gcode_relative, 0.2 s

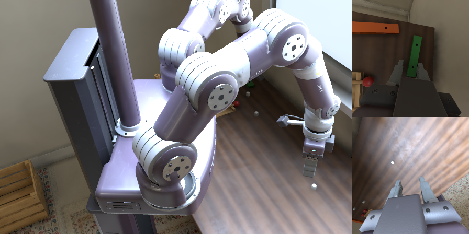R 409 36 924, 0 0 -100, -26 -97 0, 48. L 257 691 775, -4 50 -87, 92 35 16, 38. Base. Camera 188 -693 1743, -14 75 -65, 99 10 -10

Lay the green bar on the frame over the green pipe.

T2 G91 G1 X10.6 Y3.4 Z-12.1 A-0.1 B0.1 C-0.2 S37.9
